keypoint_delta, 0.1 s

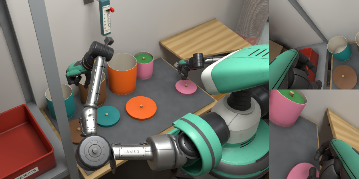R 280 1030 1213, -2 100 5, -25 -5 97, 8, tips 18 31 106, 18 63 107, 6 43 74, -10 40 66, -22 39 60. L -186 758 834, 0 100 1, 93 0 -36, 11, tips 15 -28 124, 15 -65 126, 7 -44 75, -10 -40 66, -22 -39 59. Base. Camera 1111, 2 68 73, 100 -3 0

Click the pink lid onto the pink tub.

R527524485502501494504501504t500498500i500502500m500500500r501500500l500500500 L500500500t500500500i500500500m500500500r500500499l500500500 B500500500
